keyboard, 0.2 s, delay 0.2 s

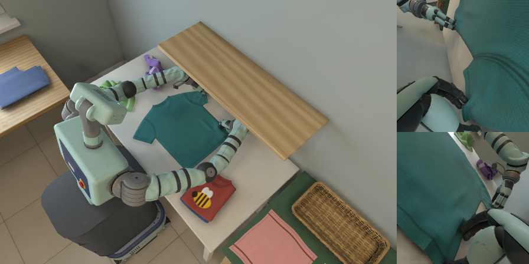R 154 1262 763, 9 99 10, -65 -2 76, 44, tips 13 11 103, 17 69 104, 3 65 105. L 27 1260 1030, 31 88 35, -80 4 60, 39, tips 13 -13 104, 18 -65 105, 4 -65 105. Base. Camera 1276, 0 86 51, 100 0 0

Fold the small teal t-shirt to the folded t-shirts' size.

R> d2 s2 x34 thumb 2 29 -6 index 0 -18 -2 middle 0 -8 -3 L> d1 f2 w1 x1
